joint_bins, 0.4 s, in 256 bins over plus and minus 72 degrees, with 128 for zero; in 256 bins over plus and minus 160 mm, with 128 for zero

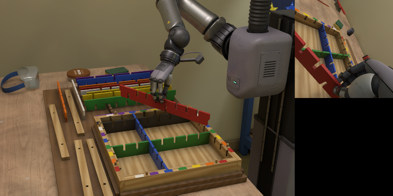R joints 135 39 60 137 -106 -47 71, 383 25 138, 5 3 -100, 81 59 6, 1, tips 13 33 104, 20 46 105, 4 46 105, -8 30 53. Torso joints 760. Base. Camera 751 1098 636, -26 -88 -40, -96 29 0

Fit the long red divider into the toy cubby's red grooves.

133 81 148 117 148 94 190 1 128 128 128 128 128 128 128 128 128 128 128 128 128 128 128 128
